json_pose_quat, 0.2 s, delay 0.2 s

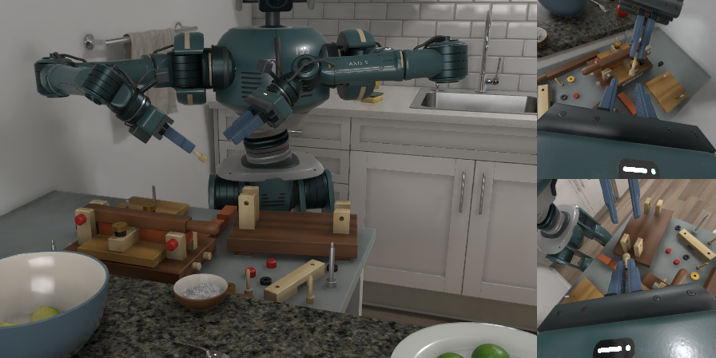R 386 -219 230, -26 71 -66, 94 35 1, 6. L 365 -122 243, 28 -78 -57, -94 -34 1, 29. Base. Camera 1574 -176 543, -95 10 -31, 11 99 -1
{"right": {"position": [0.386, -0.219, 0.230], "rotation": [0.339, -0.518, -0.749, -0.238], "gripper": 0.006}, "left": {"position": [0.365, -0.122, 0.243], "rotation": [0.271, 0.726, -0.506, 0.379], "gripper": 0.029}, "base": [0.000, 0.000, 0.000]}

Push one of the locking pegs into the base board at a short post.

{"right": {"position": [0.391, -0.217, 0.244], "rotation": [0.343, -0.521, -0.743, -0.242], "gripper": 0.000}, "left": {"position": [0.368, -0.148, 0.236], "rotation": [0.269, 0.724, -0.507, 0.382]}}
